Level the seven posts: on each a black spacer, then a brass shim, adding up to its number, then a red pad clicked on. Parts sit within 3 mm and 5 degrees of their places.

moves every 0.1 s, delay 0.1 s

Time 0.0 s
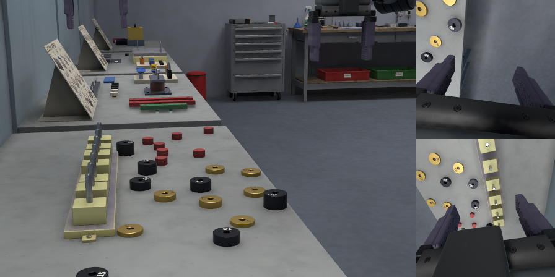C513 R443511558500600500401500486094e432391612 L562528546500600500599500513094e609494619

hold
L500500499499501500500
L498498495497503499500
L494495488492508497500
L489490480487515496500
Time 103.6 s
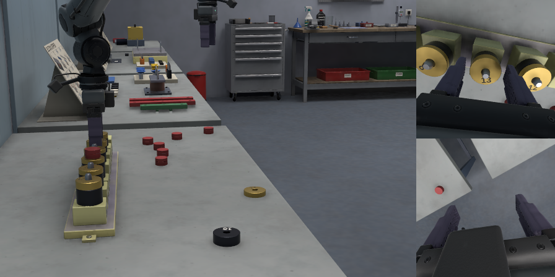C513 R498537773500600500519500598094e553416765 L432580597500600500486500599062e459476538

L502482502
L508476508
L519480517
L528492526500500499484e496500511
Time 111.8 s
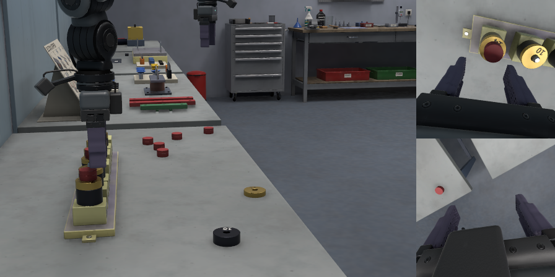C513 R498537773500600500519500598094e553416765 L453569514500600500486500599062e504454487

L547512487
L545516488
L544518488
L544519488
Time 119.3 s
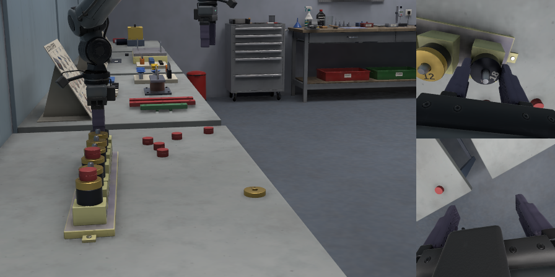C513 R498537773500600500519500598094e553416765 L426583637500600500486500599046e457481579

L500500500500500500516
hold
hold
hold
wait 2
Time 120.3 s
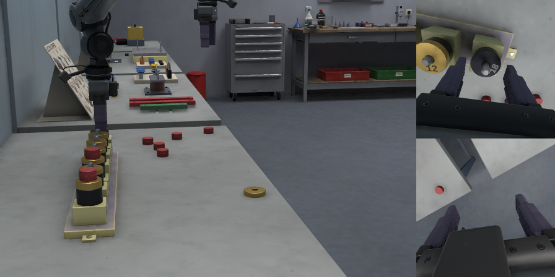C513 R498537773500600500519500598094e553416765 L430578638500600500486500599062e456479576

L541504515500500500484
L542510515
L541514514
L541517514
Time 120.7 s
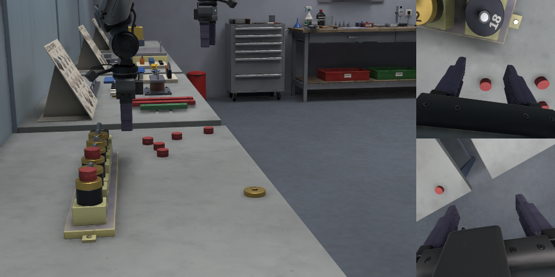C513 R498537773500600500519500598094e553416765 L448582644500600500486500599058e458483578

L539519514
L536519513
L528518510
L518517507
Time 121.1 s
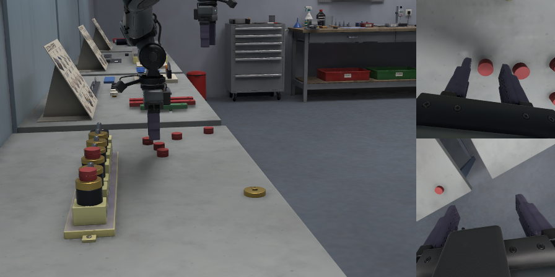C513 R498537773500600500519500598094e553416765 L464590649500600500486500599046e463490583

L509512504
hold
hold
hold
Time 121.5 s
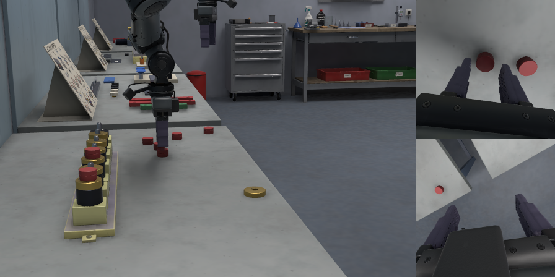C513 R498537773500600500519500598094e553416765 L466593650500600500486500599046e465492584

L500500500
L500502500
L500513500
L501522500500500500460
L501517500500500500460
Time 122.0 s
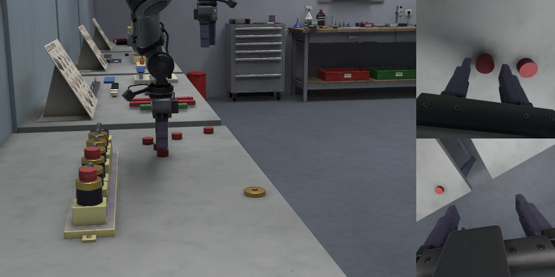C513 R498537773500600500519500598094e553416765 L466597650500600500486500599046e466494585

L500507500500500500460
hold
L500501500
L500500500500500500466
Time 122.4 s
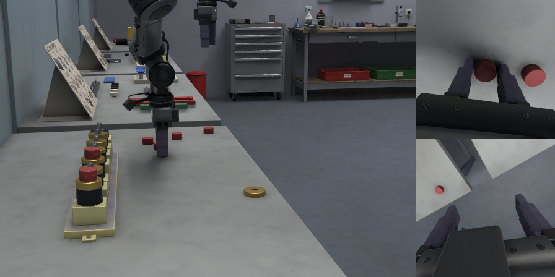C513 R498537773500600500519500598094e553416765 L466600650500600500486500599032e467495586

hold
L500500500
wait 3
L498490492
L496479482
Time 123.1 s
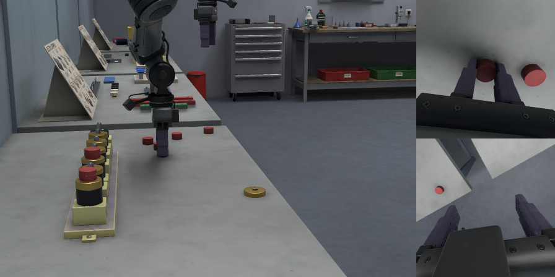C513 R498537773500600500519500598094e553416765 L466599649500600500486500599031e466495584

L492473470
L491472462
L491473457
L490476455e490480455
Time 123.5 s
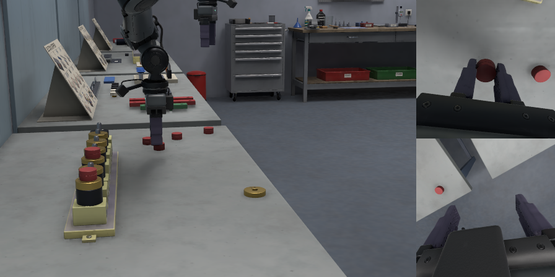C513 R498537773500600500519500598094e553416765 L462587634500600500486500599031e460488566

L490478454
L489479454
L490481453
L489483453
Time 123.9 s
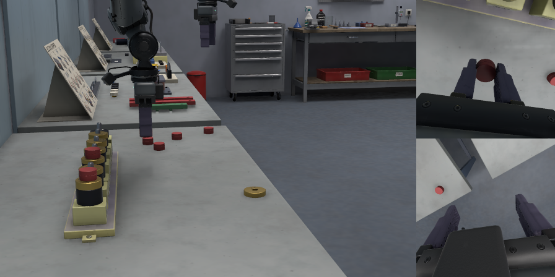C513 R498537773500600500519500598094e553416765 L457577613500600500486500599031e459480545

L489485452
L489486452
L489488451
L489489451
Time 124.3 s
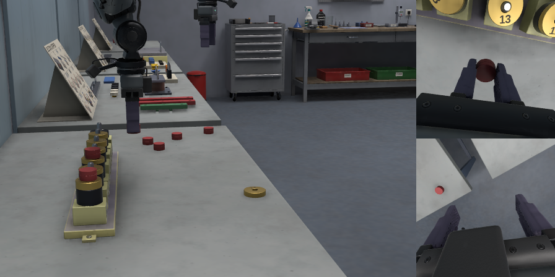C513 R498537773500600500519500598094e553416765 L452571592500600500486500599031e464473525

L489491451
L489493450e521483465
L489495449e522483468
L488496450
